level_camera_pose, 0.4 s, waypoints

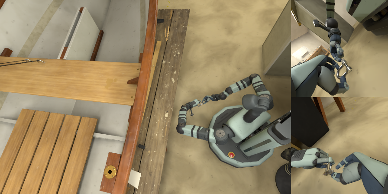R 230 1779 671, -74 44 -51, -27 50 82, 5, tips 12 27 104, 13 51 105, 6 36 59, -8 34 53. L 183 1804 673, 34 91 24, -75 42 -51, 13, tips 13 -21 91, 14 -57 92, 6 -37 53, -9 -36 46. Camera 1917, -18 90 40, 98 19 0
R557945418426544449473550582005t500500500i500500500m500500500r500500500 L546951418534591524425542449013t500500500i500500500m500500500r500500500

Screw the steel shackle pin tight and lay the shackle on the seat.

R557945419426544450438483577005m499501502r500500502 L546951418534591524425542449000t501490495i502512494
